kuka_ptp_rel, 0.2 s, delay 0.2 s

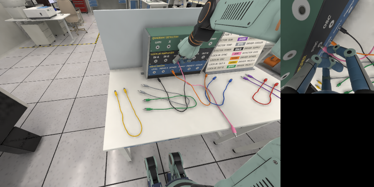R joints 14 -4 89 11 53 163, 546 -85 1000, 49 -1 -87, -87 0 -49, 17, tips 0 29 108, 10 2 143, -10 1 143. Torso joints 36. Base. Head -9 49. Camera 96 198 1276, 65 -10 -75, -15 -99 0

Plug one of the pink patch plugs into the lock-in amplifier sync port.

PTP_REL {A1 -0.16, A2 0.79, A3 -1.08, A4 -0.18, A5 0.28, A6 0.27}
GRIP(13.9)
